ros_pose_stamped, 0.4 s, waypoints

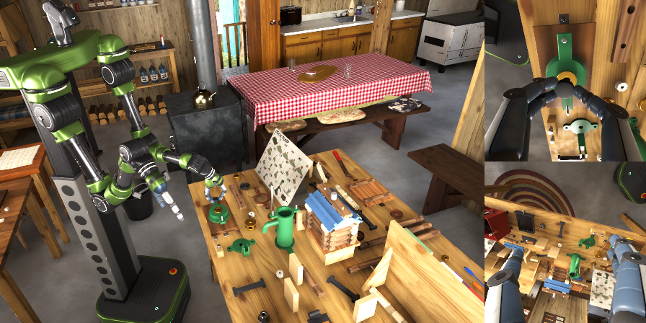R 522 -368 447, 29 1 -96, -69 69 -21, 126, tips 0 -75 146, 12 74 147, -12 74 147. L 524 87 127, -2 1 -100, 93 36 -1, 21, tips 0 20 145, 12 -19 147, -12 -18 147. Base. Camera 978 -1189 1190, -20 82 -54, 98 19 -7
right_pose: {position: {x: 0.5222, y: -0.3683, z: 0.4466}, orientation: {x: -0.390, y: 0.909, z: -0.056, w: 0.137}}
right_gripper: {position: 0.1261}
right_thumb: {thumb_x: 0.0000, thumb_y: -0.0749, thumb_z: 0.1456}
right_index: {index_x: 0.0115, index_y: 0.0737, index_z: 0.1467}
right_middle: {middle_x: -0.0115, middle_y: 0.0737, middle_z: 0.1467}
left_pose: {position: {x: 0.5244, y: 0.0871, z: 0.1274}, orientation: {x: -0.566, y: -0.824, z: 0.001, w: 0.008}}
left_gripper: {position: 0.0210}
left_thumb: {thumb_x: 0.0000, thumb_y: 0.0199, thumb_z: 0.1448}
left_index: {index_x: 0.0115, index_y: -0.0187, index_z: 0.1466}
left_middle: {middle_x: -0.0115, middle_y: -0.0178, middle_z: 0.1469}
base: {forward: 0.0000, left: 0.0000, turn_left: 0.000}

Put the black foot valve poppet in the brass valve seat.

right_pose: {position: {x: 0.5221, y: -0.3682, z: 0.4466}, orientation: {x: -0.390, y: 0.909, z: -0.056, w: 0.136}}
right_thumb: {thumb_x: 0.0000, thumb_y: -0.0748, thumb_z: 0.1456}
right_index: {index_x: 0.0115, index_y: 0.0736, index_z: 0.1468}
right_middle: {middle_x: -0.0115, middle_y: 0.0736, middle_z: 0.1468}
left_pose: {position: {x: 0.5304, y: 0.0752, z: 0.1173}, orientation: {x: -0.579, y: -0.815, z: 0.000, w: 0.000}}
left_gripper: {position: 0.0063}
left_thumb: {thumb_x: 0.0000, thumb_y: 0.0123, thumb_z: 0.1422}
left_index: {index_x: 0.0115, index_y: -0.0115, index_z: 0.1445}
left_middle: {middle_x: -0.0115, middle_y: -0.0098, middle_z: 0.1439}
base: {forward: -0.0002, left: 0.0000, turn_left: 0.000}
